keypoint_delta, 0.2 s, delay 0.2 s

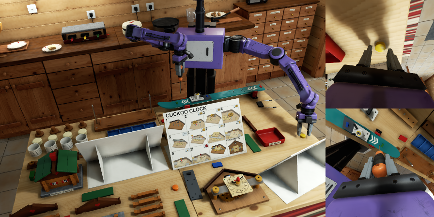R 59 789 1531, 0 100 0, -57 0 -82, 33. L 736 1049 1198, -4 96 -27, 99 0 -14, 42. Base. Camera 1078, -4 57 82, 100 6 0

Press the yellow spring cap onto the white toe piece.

R499500500482500474519500527 L500512500501500500501500500 B500500500
